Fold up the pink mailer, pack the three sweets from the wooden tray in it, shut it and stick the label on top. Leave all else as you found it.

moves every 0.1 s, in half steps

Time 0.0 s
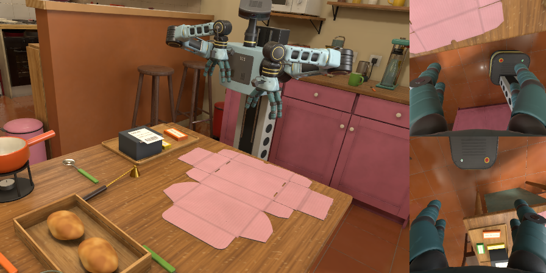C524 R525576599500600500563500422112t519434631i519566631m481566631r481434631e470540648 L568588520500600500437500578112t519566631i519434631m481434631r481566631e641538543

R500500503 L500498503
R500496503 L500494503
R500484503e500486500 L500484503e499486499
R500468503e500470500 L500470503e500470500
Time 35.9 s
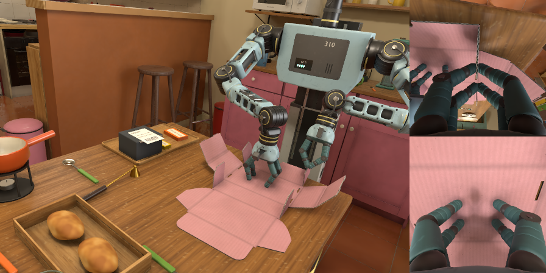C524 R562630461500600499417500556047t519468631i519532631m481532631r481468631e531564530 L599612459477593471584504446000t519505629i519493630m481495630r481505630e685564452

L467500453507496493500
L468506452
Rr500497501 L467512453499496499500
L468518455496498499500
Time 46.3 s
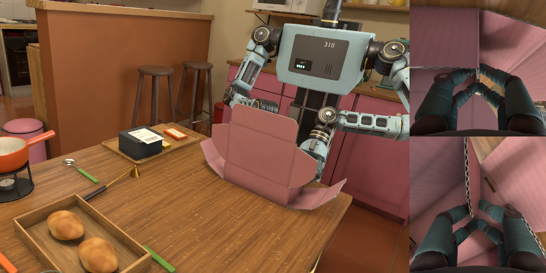C524 R550628467485597484469511594000t518495630i519507631m481505629r481495629e545587550 L588618443463578449581500442000t519506629i519495630m481495630r481504630e682566452

R502504507504498498500t500521488i500466475m500471479r500529479e511504499 L496518499520500483500
Rt500507497i500487494m500489495r500511495e513504501
Rt500499500i500501500m500501500r500499500 L497520497508500494500
Rt500497500i500503500m500503500r500497500
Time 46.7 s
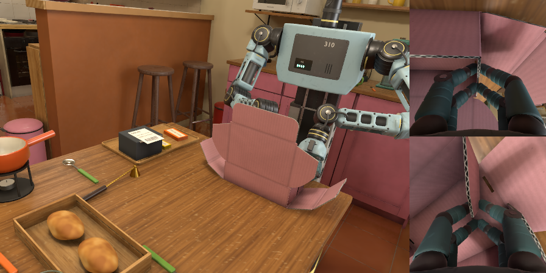C524 R550628468485598485468510594000t518493631i519508631m481506630r481494630e546587551 L588618444468584456581500442000t519507629i519495630m481495630r481503629e679565451

Rt500496500i500505500m500505500r500495500
Rt500493499i500507499m500506500r500494500
Rt500493500m500506501r500494501 Lr500464470
Rt500495500i500504500m500505501r500495501
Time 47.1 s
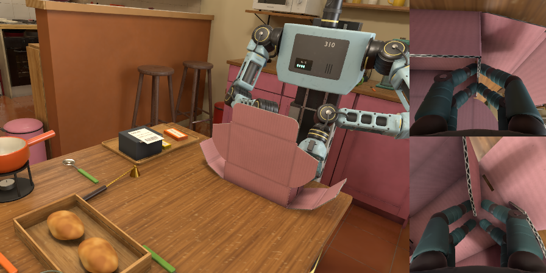C524 R550628468485598485468509594011t518487630i519514631m481511630r481488630e547587551 L588618444468584456581500441000t519507629i519495630m481495630r481503629e679565451

R497498500501498501500t500498501
R496478504507494504500e511502491
R493456510513488509500i500502500e522502485
R489448515512478511500m500501500r500499500e519504491 L500520497
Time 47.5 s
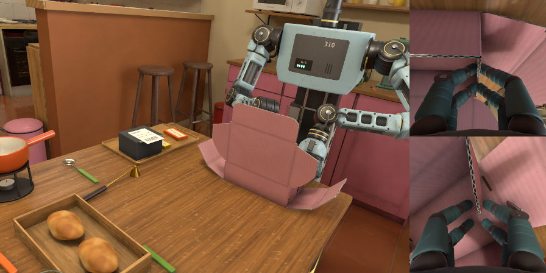C524 R550625469484598488465506594015t518485631i519516631m481514631r481486631e548588549 L588618444468584456581500441000t519507629i519495630m481495630r481503629e679565451

R487448518506472508500i500499500e503502503
R484448518503468506500i500499500
R484440521502464504500
R494416524504462498500e445476498
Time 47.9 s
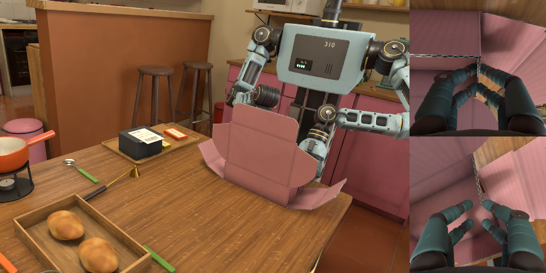C524 R548616473482597487449502586015t518485631i519516631m481515631r481485631e547588550 L588618444468584456581500441000t519507629i519495630m481495630r481503629e680565451

R506398529508462494500e389438485
R508418527510472492500e393432484
Re429450489
hold
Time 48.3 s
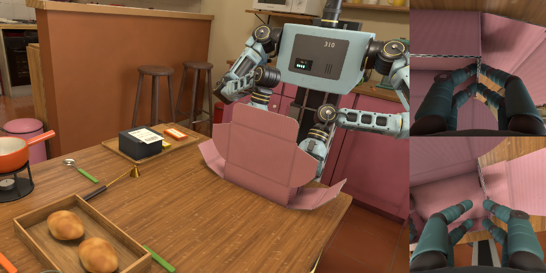C524 R549602476485598487435501576015t518485631i519516631m481515631r481485631e532579549 L588618444468584456581500441000t519507629i519495630m481495630r481503629e680565451

hold
hold
hold
Rt500498501i500502501m500503501r500497501
Rt500485504i500514504m500515504r500485504
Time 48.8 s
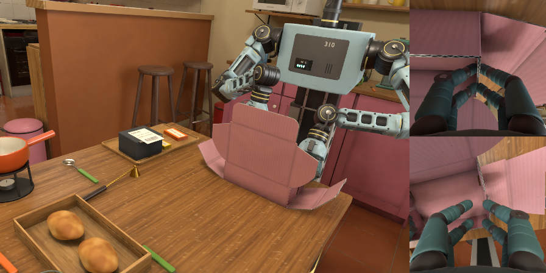C524 R549602477487598488435500576015t518485631i519516631m481515631r481485631e531578548 L588618444468584456581500441000t519507629i519495630m481495630r481503629e680565451

Rt500467504i500533504m500533504r500467504
Rt500457500i500544500m500544500r500456500
Rt500463496i500540497m500540497r500460497
hold
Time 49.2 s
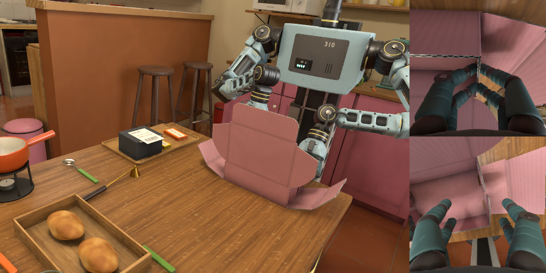C524 R549602477487598488435500576093t518444634i519553634m481553634r481447634e531578548 L588618444468584456581500441000t519507629i519495630m481495630r481503629e680565451

Rt500490497 Lm500538468r500465470
Ri500505498 Li500538467m500537468r500466470
Lm500536467
R493498505503478500500t500512500i500489500m500489500r500511500 L500520497504500496500
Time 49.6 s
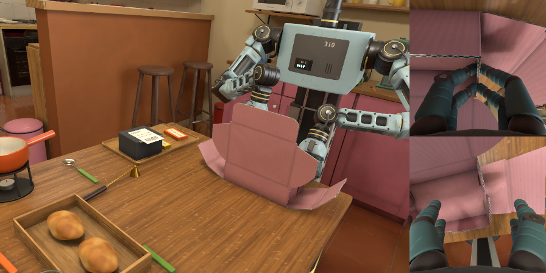C524 R549602477487598488435500576112t518434631i519566631m481566631r481434632e531578548 L588618444468584456581500441000t519507629i519495630m481495630r481503628e680565451

R482492516507442501500t500512500i500488500 L497518497508500494500m500537468
R470486527510410501500t500511499m500489499e429450530 L497518497511500491500r500466471
R463482531513392501500t500510499i500490499m500491499r500509499e401418537 L497518497512500490500m500537468r500467471
R462482536514386499500t500511498i500490499m500490499r500509499e403408538 L498518496512500490500m500538469r500466472
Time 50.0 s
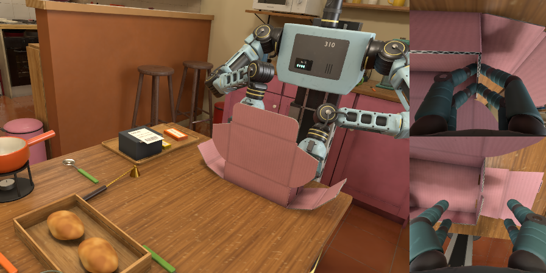C524 R545600481490599488409496542090t518448631i519553632m481554631r481446632e522572552 L588618444471586459581500441000t519507629i519495630m481494629r481503628e678564451

R461482537515384498500t500512492i500489497m500489496r500510499e425422540 L497520494514500488500e484494494
R461484537514384499500t500515486i500489490m500488491r500511493e448440539 L498520493512500490500
R461484534511384499500t500506491i500485485m500485485r500512487
R459486533507384501500t500506493i500494491m500494491r500509489
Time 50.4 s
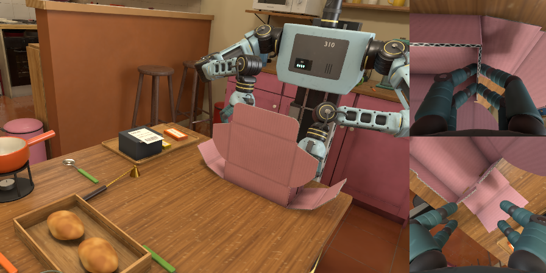C524 R539597487497600492403495476059t518464620i519539624m481539624r481459627e511560559 L588618444474590464581500441000t519507629i519495630m481494629r481503627e677563449

R459488533504382501500t500504496i500495493m500495493r500505492
R456492533497382503500i500497495m500496495r500506493
R456494533492382503500t500503499i500494498m500494498r500505499
R453498533483384504500t500501499i500497498m500497498r500504497
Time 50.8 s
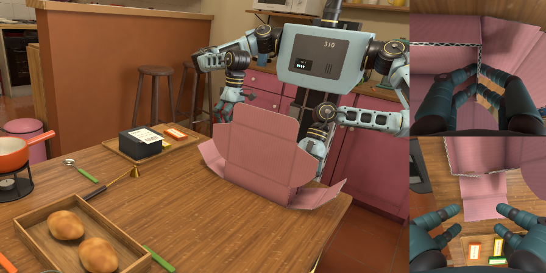C524 R532595493501600490440493420049t518468616i519533617m481533617r481467617e506554569 L588618444474590464581500441000t519507629i519495630m481494629r481503627e677563449

R451500533475386501500i500499499m500499499
R449504535469386499500
R448506534463388499500
R448510534460390496500
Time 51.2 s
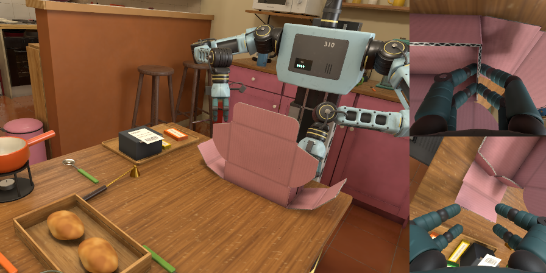C524 R526595499510597479493480402047t518468616i519532616m481532616r481468616e505547586 L588618444474590464581500441000t519507629i519495630m481494629r481503627e677563449

R448516534457390496500
R454532536454394494500
R461554540451400488500
R468582538450422481500
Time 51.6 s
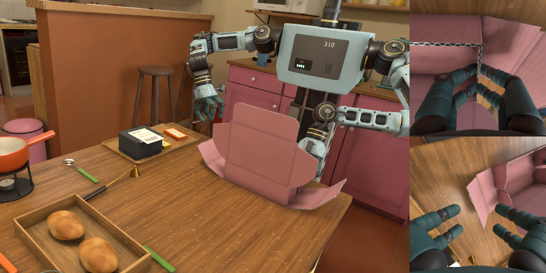C524 R518599506534588468553454429047t518468616i519532616m481532616r481468616e506540598 L588618444474590464581500441000t519507629i519495630m481494629r481503627e677563449

R475606531454450474500
R482614519463474475500
R490604508
R499586499
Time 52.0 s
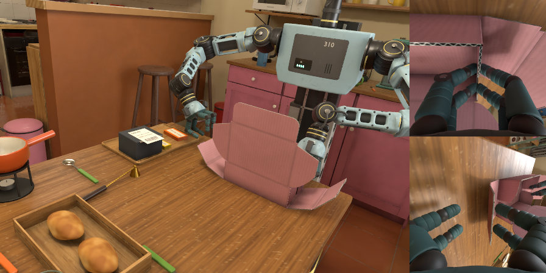C524 R514616510554574459558432455047t518468616i519532616m481532616r481468616e508546598 L588618444474590464581499441000t519507629i519495630m481494629r481503627e677563449

R504568496
R505548494500500500500
R501528496
hold
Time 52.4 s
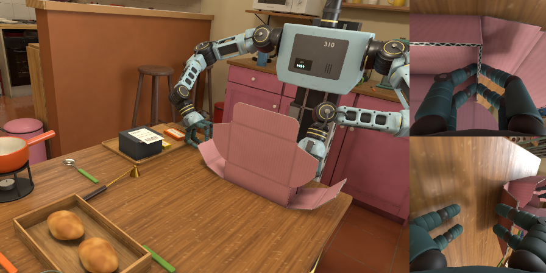C524 R515625510554573458558431456047t518468616i519532616m481532616r481468616e509551596 L588618444474590464581499441000t519507629i519495630m481494629r481503627e677563449

hold
R501502496
hold
R505500491
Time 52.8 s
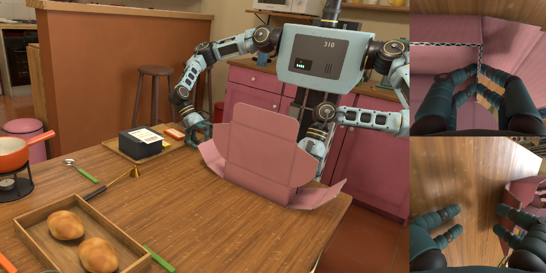C524 R515626510554573458558432456047t518468616i519532616m481532616r481468616e509551596 L588618444474590464581499441000t519507629i519495630m481494629r481503627e677563449

R524498468
R547490443
R561468434500498497500
R564444436497498494500
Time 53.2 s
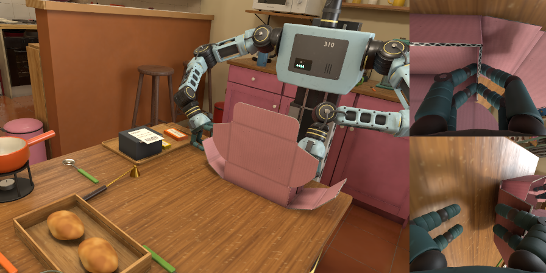C524 R522623502555572458558431456047t518468616i519532616m481532616r481468616e509554593 L588618444474590464581499441000t519507629i519495630m481494629r481503627e677563449

R569438439
R578448436
R586466430501500501500e497516459
R589482427503500506500
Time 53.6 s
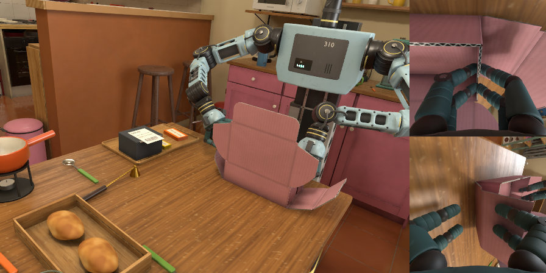C524 R535614492556572458557430457047t518468616i519532615m481531615r481468616e509555589 L588618444474590464581499441000t519507629i519495630m481494629r481503627e677563449

R586498430508500510500
R579510437510500512500i500499500
R563522449517500520500t500502499i500496499m500496499r500504499
R546530461523500529500t500506498i500491497m500491497r500508497
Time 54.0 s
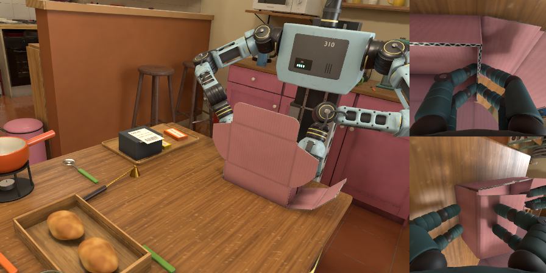C524 R548616483549579463563439452044t518469615i519530615m481529615r481470616e510560578 L588618444474590464581499441000t519507629i519495630m481494629r481503627e677563449

R527534473528498534500t500511495i500484493m500484493r500516493
R515536484536498535500t500512494i500484492m500484492r500517491
R504536493538496535500t500508496i500489494m500489495r500511494
R501536496538496532500t500502499i500496498m500496498r500505498
